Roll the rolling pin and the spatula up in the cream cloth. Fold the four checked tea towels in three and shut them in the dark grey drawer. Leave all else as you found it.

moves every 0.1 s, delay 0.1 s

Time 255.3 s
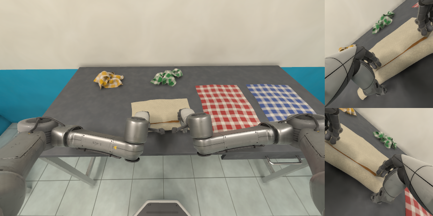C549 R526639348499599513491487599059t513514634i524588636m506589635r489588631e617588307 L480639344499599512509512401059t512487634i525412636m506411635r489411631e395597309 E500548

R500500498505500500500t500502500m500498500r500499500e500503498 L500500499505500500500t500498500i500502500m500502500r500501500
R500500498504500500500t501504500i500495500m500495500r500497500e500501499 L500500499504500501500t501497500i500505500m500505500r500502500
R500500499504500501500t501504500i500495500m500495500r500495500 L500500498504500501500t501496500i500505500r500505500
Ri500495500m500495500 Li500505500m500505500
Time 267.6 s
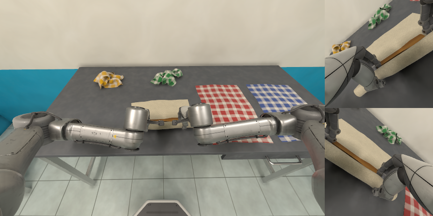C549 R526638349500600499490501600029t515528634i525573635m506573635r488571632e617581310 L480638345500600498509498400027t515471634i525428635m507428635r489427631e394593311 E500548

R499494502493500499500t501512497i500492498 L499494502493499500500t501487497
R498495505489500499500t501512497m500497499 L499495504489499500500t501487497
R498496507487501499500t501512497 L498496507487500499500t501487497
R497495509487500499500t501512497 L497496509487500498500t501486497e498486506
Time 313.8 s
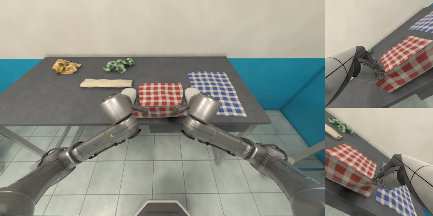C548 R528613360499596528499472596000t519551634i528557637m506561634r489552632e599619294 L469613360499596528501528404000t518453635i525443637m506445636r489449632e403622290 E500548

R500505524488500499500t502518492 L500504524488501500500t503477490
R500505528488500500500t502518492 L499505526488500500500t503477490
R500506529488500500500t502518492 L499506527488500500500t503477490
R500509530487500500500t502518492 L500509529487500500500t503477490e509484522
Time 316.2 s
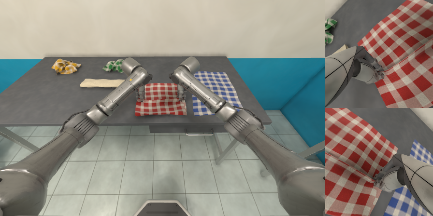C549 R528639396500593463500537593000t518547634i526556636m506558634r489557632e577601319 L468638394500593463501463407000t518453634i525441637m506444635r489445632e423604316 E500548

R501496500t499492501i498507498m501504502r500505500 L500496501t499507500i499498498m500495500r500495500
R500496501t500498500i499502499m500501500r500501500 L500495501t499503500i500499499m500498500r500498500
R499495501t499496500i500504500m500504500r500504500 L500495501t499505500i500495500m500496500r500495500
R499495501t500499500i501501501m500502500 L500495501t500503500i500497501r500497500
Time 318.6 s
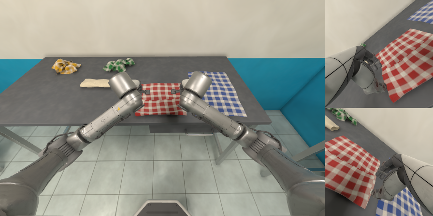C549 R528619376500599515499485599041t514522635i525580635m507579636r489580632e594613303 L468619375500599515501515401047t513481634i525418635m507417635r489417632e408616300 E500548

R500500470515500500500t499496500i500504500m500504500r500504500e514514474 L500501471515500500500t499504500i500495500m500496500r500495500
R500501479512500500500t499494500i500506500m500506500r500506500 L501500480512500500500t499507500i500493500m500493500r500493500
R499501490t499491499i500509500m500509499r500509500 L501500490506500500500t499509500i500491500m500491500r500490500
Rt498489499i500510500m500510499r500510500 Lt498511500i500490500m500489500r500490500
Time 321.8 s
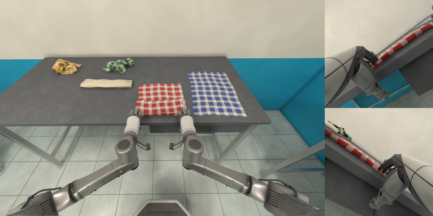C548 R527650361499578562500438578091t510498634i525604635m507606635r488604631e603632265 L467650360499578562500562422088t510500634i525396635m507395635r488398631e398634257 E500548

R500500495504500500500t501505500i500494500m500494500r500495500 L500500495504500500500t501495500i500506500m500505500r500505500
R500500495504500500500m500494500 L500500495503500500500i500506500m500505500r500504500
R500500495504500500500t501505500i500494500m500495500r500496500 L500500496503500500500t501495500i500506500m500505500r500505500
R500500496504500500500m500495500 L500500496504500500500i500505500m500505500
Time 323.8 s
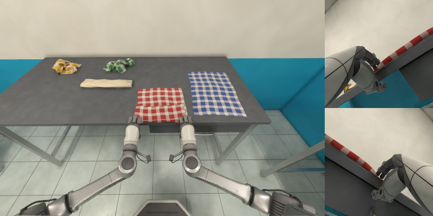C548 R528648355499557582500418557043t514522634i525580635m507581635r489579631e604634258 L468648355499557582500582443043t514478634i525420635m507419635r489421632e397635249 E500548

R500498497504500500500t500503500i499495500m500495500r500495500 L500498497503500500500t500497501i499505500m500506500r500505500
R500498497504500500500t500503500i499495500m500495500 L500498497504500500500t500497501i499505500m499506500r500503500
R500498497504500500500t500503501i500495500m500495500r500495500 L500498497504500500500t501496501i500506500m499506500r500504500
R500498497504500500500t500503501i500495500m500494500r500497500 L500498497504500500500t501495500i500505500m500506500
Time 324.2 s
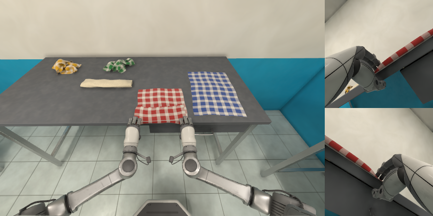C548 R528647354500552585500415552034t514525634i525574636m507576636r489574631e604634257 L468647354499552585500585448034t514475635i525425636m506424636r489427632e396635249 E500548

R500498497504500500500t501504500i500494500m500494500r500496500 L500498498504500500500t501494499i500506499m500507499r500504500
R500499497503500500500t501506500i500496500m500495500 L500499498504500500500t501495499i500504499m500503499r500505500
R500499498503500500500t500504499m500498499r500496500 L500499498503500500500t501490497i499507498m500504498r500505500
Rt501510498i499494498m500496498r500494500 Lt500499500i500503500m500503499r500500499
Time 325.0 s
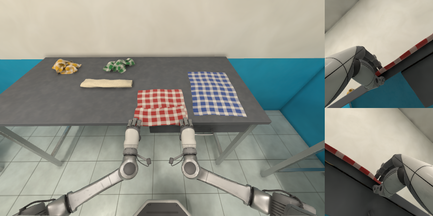C548 R528646354500546589500411546017t516536633i525568635m507569635r489567631e605634258 L468646353500547588500588453014t517461632i524432635m507430635r489433632e396635249 E500548

Ri500501500m500499500 Lt500490497
Ri500501500r500503499 Lt499497499i499508498r500503500
Lt498501501i499506499
Lt498504501i499504499m500504499
Rm499498500 Lt498505502m500503500r500503499
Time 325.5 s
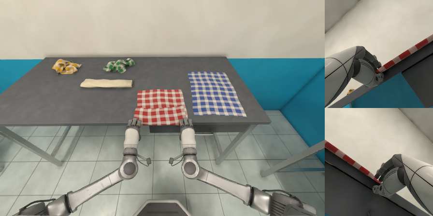C548 R528646354500546589500411546020t516533634i525569635m507569636r489569631e605634258 L468646353500546589500589454005t518454631i525434635m507432635r489435632e396635249 E500548

Lt498505502i500502500
Lt499505502
Ri500499500m500497499
Lr500503500
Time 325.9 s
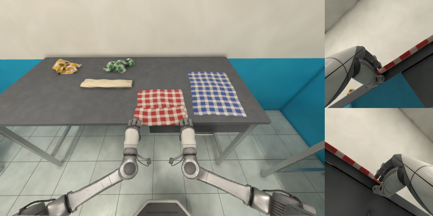C548 R528646354500546589500411546020t516533635i525569635m506569636r489569631e605634258 L468646353499546589500589454012t517461633i525433635m507432636r489436632e396635249 E500548

Rt500502500m500496499 Lt499502500
Rm500498499r500497501
R500499499t501507498i500496499m500497499r500494501 L500500500t500502501i500501500m500501500r500499499
R500497498t500502500i500498500r500499500e503498503 L500499499r500500499
R500496498t500502500i500495500m500494500r500498500e503498502 L499497498t500493499i500505499m500503499r500502499
R500495498t500502501r500496500 L500496498t500498500i500503500
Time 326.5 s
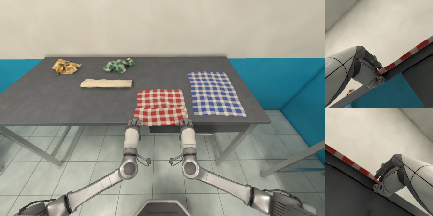C548 R528646353500547589500411547014t516538634i525567635m506568635r489566632e605634258 L468646353499547588500588453015t516464634i525433636m507432636r489436632e396635249 E500548

R500494497t501504500i500495500m500495500r500495500 L500495498t500497500i500505500m500506500r500502500
Rt501504500i500495500m500494499r500494500 L500495498t500498501i500505500r500505500
R500497499t501505500i500495500m500494500r500494500 L500496498t501497500i500506500m500505500
Ri500494500m500495500r500494500 Lt501495500i500506500m500506500r500505500
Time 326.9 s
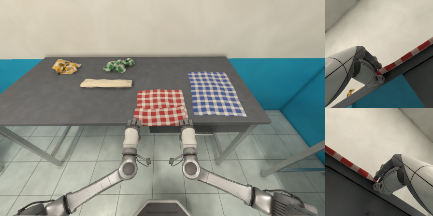C548 R528644353500547588500412547005t517541634i525561636m506561635r489561632e605633258 L468644352500547588500588453006t517460634i525439636m507438636r489440631e395634248 E500548

R500498499t501505500i500494500m500494500r500494499 Lt501495500i500506500m500506500r500505500
Rt501506500i499493499m500493499r500494499 Lt501494500i500507499m499507499r500505500
Rt501503499i499492498m500493499 Lt501494498i499506498m499504498r500504500
Rt502513496i498491497m500496497 Lt502484495i498510497m499508497
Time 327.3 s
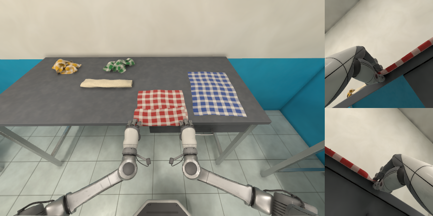C548 R528644353500546589500411546000t517541636i526558637m506557637r488554632e606633258 L468644352499547588500588453003t516461636i526442637m507440637r489446631e395635248 E500548

Rt503522492i497487495m500493496 Lt503475491i496514495m500510496
Rt504530489i496484493m500491495 Lt504471489i496516493m500511495
Rt504529489 Lt503472489
Rt504528489 Lt503472489
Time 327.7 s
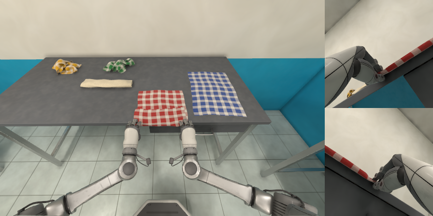C548 R528644353500546589500411546000t517541636i528556636m508556637r488553632e605633258 L468643352499547588500588453001t517459636i526444636m508440637r489448632e395635248 E500548

Rt504528489 Lt503472489i495515494
Rt504528489i493485494 Lt503473489
Rt504529489 Lt503473490
Rt504528489 Lt503473490i497516494
Rt503528489 Lt503473490
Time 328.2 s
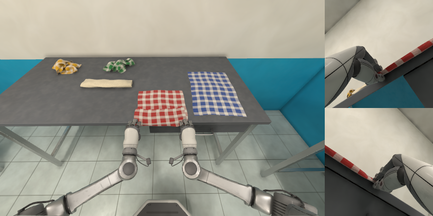C548 R528644353500546589500411546000t517541636i525557637m508556636r488553632e605633258 L468644352500547589500589453001t517459636i524443636m508440637r489448632e395635248 E500548

R500499498499500500500t503528489i496483493 L499500498t503473489
R500495494497500500500t503528489 L500496494497500500500t503472489
R501490489495500500500t503528489 L500491489495500500500t503472489
R501485484495500500500t503528489 L500486484494500500500t503472489
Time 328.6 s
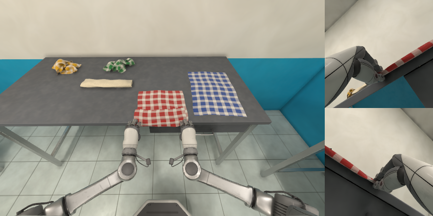C548 R528643351500549587500413549000t517542636i523557637m508556636r488552632e606633256 L468642350500549587500587451001t517459636i525444636m508441637r489448631e395635247 E500548

R500483483495500500500t503528489 L500484483494500500500t503473489
R500483485493500500500t503528489 L500483484493500501500t503473489e498500491
R500482487491500500500t503527489 L500481487492500501500t503473489e500500494
R500481488491500500500t503527489 L500480488491499500500t503473489e503501495
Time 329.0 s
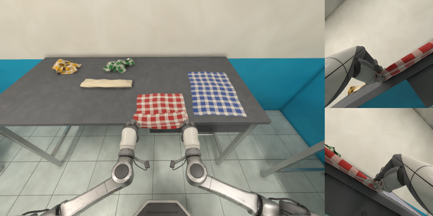C548 R528636344499558581500419558000t517542636i523557637m508556636r488552631e607634252 L468636344499558582500582442000t517459636i525445636m508441637r489448631e394635242 E500548

R500480488492500500500t503527489 L500480489491499500500t503473489e505503497
R501480491491500500500t503527489 L500480491491500500500t503473489m498511495e505503502
R501480495491501500500t503527489 L500480495491500500500t503473489e506503508
R500481501490501500500t503527489 L500481501490500500500t503473489e509504517
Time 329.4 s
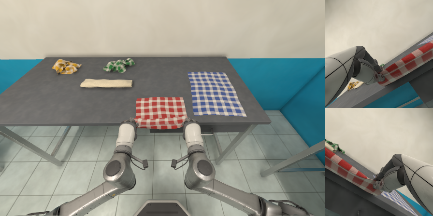C548 R528628340499569573500427569000t517542636i523557637m508556636r488552631e606635251 L468628340500569573500573431000t517459636i525445636m507441637r489448631e396636241 E500548

R500481506489500500500t503527489 L499481505489499500500t503473489e511504524
R500481510489500499500t503527489 L500481510489499500500t503473489
R500482513489500499500t503527489e486498534 L500482514489500500500t503473489
R500484516489501500500t503527489e486496537 L500484516489500500500t503473489
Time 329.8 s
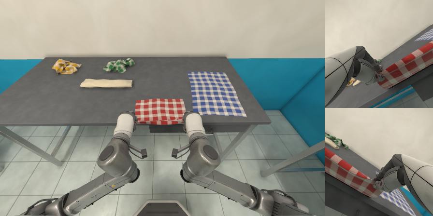C548 R528621343499580560499440580000t517542636i523557637m508556636r488552631e601635259 L468621342500580560501560420000t517459636i525445636m506441637r489449631e400637250 E500548

R500485520488501500500t503527489 L500485519488500500500t503473489
R500487526486500500500t503527489 L500487526486500500500t503473489
R500489532485500500500t503527489 L500489532485500501500t503473489
R500491534484500500500t503527489 L500491534484499501500t503473489
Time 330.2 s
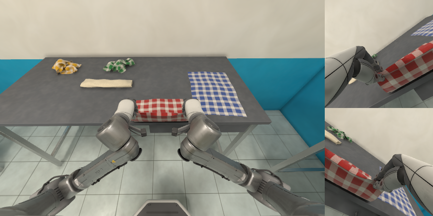C548 R528616352499590544499456590000t517542636i523557637m508556636r488552631e594633275 L468616352500590544500544410000t517459636i525445636m506441637r489449631e406635268 E500548

R500493529486500500500t503527489e487483538 L500493529485499500500t503473489e513483543
R500495516492500500500t503527489 L500495516492500500500t503473489
Rt503527489 L500497503498500500500t503473489
Rt503527489 Lt503473489
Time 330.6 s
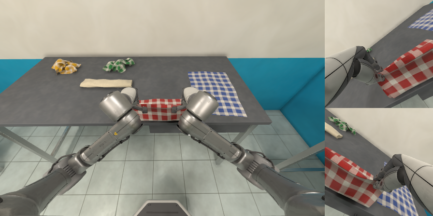C549 R527614361499596528499472596000t517542636i523557637m508556636r488552631e588627289 L468615361499596528500528404000t517459636i525445636m506441637r489449631e412629284 E500548

Rt503527489 Lt503473489
Rt503527489 Lt503473489
R501500500t503527489 Lt503473489
Rt503527489 Lt503473489
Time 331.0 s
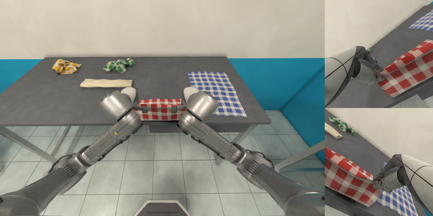C549 R527614361499596528499472596000t517542636i523557637m508556636r488552631e589627289 L468614361500596528501528404000t517459636i525445636m506441637r489449631e412629285 E500548

Rt503527489 Lt503473489
Rt503527489 Lt503473489
Rt503527489 Lt503473489
Rt503527489 Lt503473489
Rt503527489 Lt503473489
R500499504497500499500t503527489 L499499504498500500500t503473489
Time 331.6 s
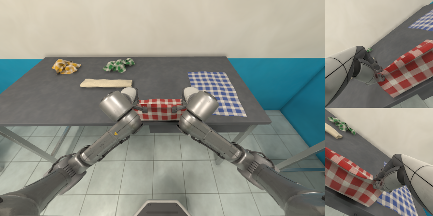C549 R528614361499596528499472596000t517542636i523557637m508556636r488552631e589627289 L468614361500596528501528404000t517459636i525445636m506441637r489449631e412629285 E500548

R500499515492500499500t503527489 L499499514493500500500t503473489
R500500526489500500500t503527489 L500499524488500500500t503473489
R500500533488500500500t503527489 L500500531487500500500t503473489
R500501534487500500500t503527489 L500501531488500500500t503473489
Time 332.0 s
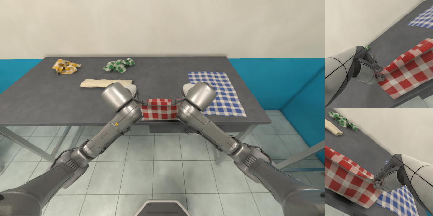C548 R528615367500598519499481598000t517542636i523557637m508556636r488552631e586624296 L468615367500598518501518402000t517459636i525445636m506441637r489449631e414626292 E500548

R500503532487500500500t503527489 L500503529488500500500t503473489
R501506530488500500500t503527489 L500507527488500500500t503473489
R501510528488500500500t503527489 L500511526488500500500t503473489
R500514526489500501500t503527489 L500514524488500500500t503473489
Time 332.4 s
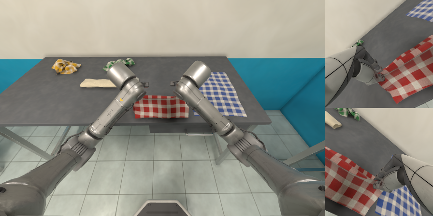C549 R527617381500600499499501600000t517542636i523557637m508556636r488552631e580616306 L468617379500600499501499400000t517459636i525445636m506441637r489449631e420619302 E500548

R500516523490501501500t503527489 L499516522489500500500t503473489
R501517519490500500500t503527489 L499517519490500500500t503473489
R501519517490500500500t503527489 L500518516491500500500t503473489
R500521515491500500500t503527489e493488511 L500521514491500500500t503473489
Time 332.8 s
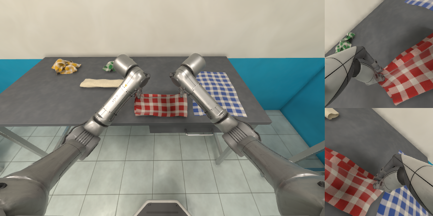C549 R527624390500598481499519598000t517542636i523557637m508556636r488552631e575610312 L467624388500598481501481402000t517459636i525445636m506441637r489449631e424613309 E500548

R501523512492500500500t503527489 L500524513492500500500t503473489
R501523510493500500500t503527489 L500523511493500500500t503473489
R500521508493500500500t503527489 L500521508493500500500t503473489
R500515506494500500500t503527489 L499515505494499500500t503473489
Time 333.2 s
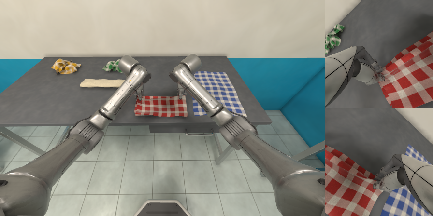C549 R527634395500595468499532595000t517542636i523557637m508556636r488552631e572606316 L467634393500595468500468405000t517459636i525445636m506441637r489449631e428609313 E500548

R501507502t503527489 L499507502t503473489
Rt503527489 L499502499500500500500t503473489
Rt503527489 Lt503473489
Rt503527489 Lt503473489
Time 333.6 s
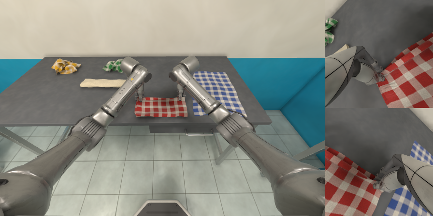C549 R527638397500593463499537593000t517542636i523557637m508556636r488552631e570605317 L467638394500593462501462407000t517459636i525445636m506441637r489449631e429608314 E500548

Rt503527489 L500499499t503473489
Rt503525490i499484494m498492496 Lt503475490i497513495m500510495r500499500
R500499500t502515494i500491496m498498497r500504500 Lt502484494i499506497m500505496r500495500
Rt500502498i500501499m499504499r500509500 Lt500497498i500496500m500499498r500491500
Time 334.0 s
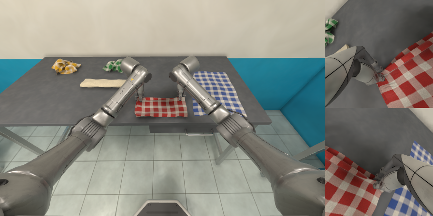C549 R527638397500593463499537593000t517542636i526557636m507556636r488552631e570605317 L467638394500593463501463407000t517459636i525445636m507441637r489448631e429608314 E500548

Rt500497499i499509500m499506499r500509500 Lt500502499i500492500m499496499r500491500
Rt499496500i499505499m500505500r500507500 Li500490500m499496499r500493500
Rt499496500m500503500 L500499500i500490498
Rm500501500 Li500497499m500499500
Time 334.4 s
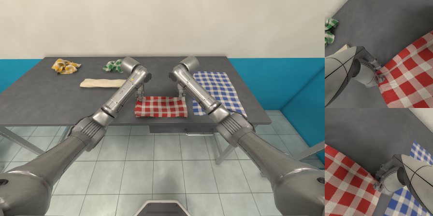C549 R527638397500593463499537593007t517539635i525563636m506562635r488562631e570604318 L467638394500593463501463407007t517461634i525438636m506438635r489438631e429608314 E500548

Li500501500
Rt500498500i500502500m500502500r500503500 Lt499504500i500499501m500497501r500496500
R500498499t499497500i500503500m500503500r500504500 L500498499i500498500m500497500
Rm500503500
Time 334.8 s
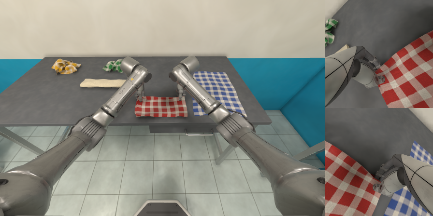C549 R527638397500593463499537593011t516537634i525564635m506564635r488565631e570604318 L467638395500593463501463407012t516463634i525435636m506435636r489435631e429608314 E500548

hold
Rt500498500i500502500m500502500r500502500 Lt500502500i500498500m500498500r500498500
R500498500t500497500i500503500m500503500r500503500 L500498500t500503500i500497500m500497500r500497500
R500497500r500502500 L500497500r500498500
R500496501t499496500i500504500m500504500r500504500 L500496501t499504500i500496500m500496500r500496500
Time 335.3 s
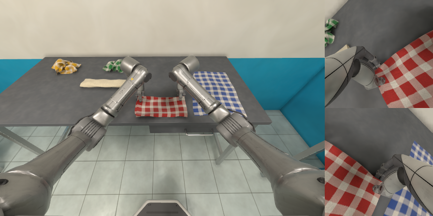C549 R527637397500593463499537593018t516534634i525567635m506568635r488568631e570604318 L467637395500593463501463407018t516467634i525432635m506432635r488431631e430607315 E500548

R500496501t500498500i500502500m500502500r500502500 L500495501t500502500i500498500m500498500r500498500
R500495501t499495500i500505500m500505500r500505500 L500495501t499504500i500495500m500495500r500495500
R500495501t500498500i500502500m500502500r500502500 L500494502t500502500i500498500m500498500r500498500
R500494502t499496500i500504500m500504500r500504500 L500494502t499505500i500495500m500495500r500496500
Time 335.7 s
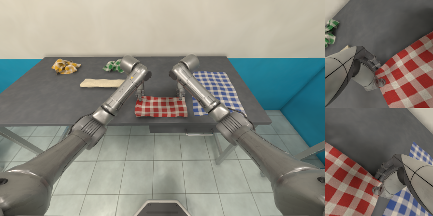C549 R527636398500593463499537593025t515530634i525571635m507572635r488572631e569603319 L467636396500593463501463407026t515470634i525428635m506428635r488427631e430606315 E500548

R500493503t500499500i500501500m500501500r500501500 L501494503t500502500i500499500m500498500r500499500
R500493504t499495500i500504500m500504500r500504500 L500494503t499504500i500496500m500496500r500496500
R500492503t500498500i500502500m500502500r500501500 L500492503t500502500i500499500m500499500r500498500
R501491502t499495500i500505500m500504500r500504500 L500491502t499505500i500495500m500496500r500495500
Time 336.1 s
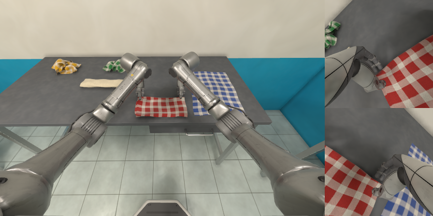C549 R527634400500593463499537593032t515526634i525575635m507575635r488576631e568601320 L467634397500593463501463407034t515474634i525425635m506424635r488424631e430605317 E500548

R501489501501500500500t500499500i500501500m500501500r500501500 L501489501501500500500t500502500i500498500m500498500r500499500
R500486499504500500500t499496500i500504500m500504500r500505500 L500486499504500500500t499504500i500496500m500495500r500496500
R500483497506500500500t500499500i500501500m500502500r500502500 L500483497506500500500t500501500i500499500m500498500r500499500e493499499
R500481495506500500500t499495500i500505500m500505500r500505500 L500481495506500500500t499504500i500496500m500496500r500496500
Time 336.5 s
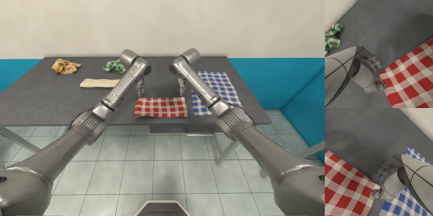C549 R527630401500594465499535594040t514523634i525579635m507579635r488579631e569600321 L467629398500594465501465406041t514478634i525421635m506420635r488420631e430603318 E500548

R499480494506500500500t500498500i500501500m500501500r500501500 L500480494506500500500t500502500i500498500m500499500r500498500
R500482494506500500500t499496500i500504500m500504500r500504500 L500482494506500500500t499505500i500495500m500496500r500495500
R501485492508500500500t500499500i500501500m500501500r500501500 L499484492508500500500t500502500i500499500m500499500r500499500
R503487487512500500500t499496500i500504500m500504500r500504500 L498487487512500500500t499504500i500496500m500496500r500496500
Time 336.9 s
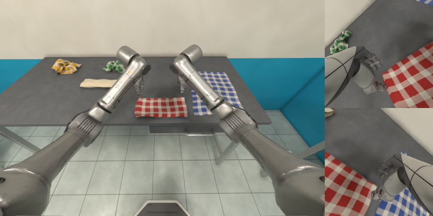C549 R527622400500597474499526597047t513519634i525582635m507582635r488583631e572601320 L467622397500597474501474403049t513481634i525417635m506417635r488416631e427604316 E500548

R506489479515500500500t500498500i500501500m500501500r500501500 L495489480515500500500t500501500i500499500m500499500r500499500
R510490470517500500500t499496500i500504500m500504500r500504500 L492490472517500500500t499504499i500495500m500495500r500495500
R513491463517500500500t500499500i500501500m500501500r500501500 L489492465517500500500t500502499i500498500m500498500r500498500
R515493458516500500500t499496500i500504500m500504500r500504500e529527465 L488493460516500500500t499505500i500496500m500496500r500496500
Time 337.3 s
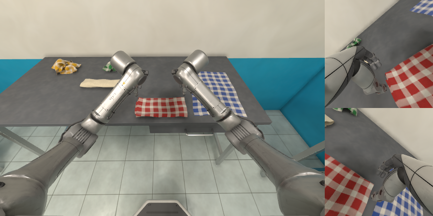C549 R530617392500600496499504600054t513516634i525585635m507586635r488586631e579610311 L465617390500600496501496400055t513485634i525413635m506413635r488413631e420613308 E500548

R517494455516500500500t500498500i500502500m500502500r500502500e530525462 L486493457516500500500t500502500i500499500m500499500r500499500
R518495454516500500500t499495500i500505500m500505500r500505500e529524458 L486495456516501500500t499504500i500496500m500496500r500496500
R517496456516500500500t500498500i500502500m500502500r500502500e526521455 L486495458516500501500t500502500i500498500m500498500r500498500
R516497459516500500500t499496499i500504500m500504500r501504500e525519453 L486496460516500501500t499505500i500495500m500495500r500495500
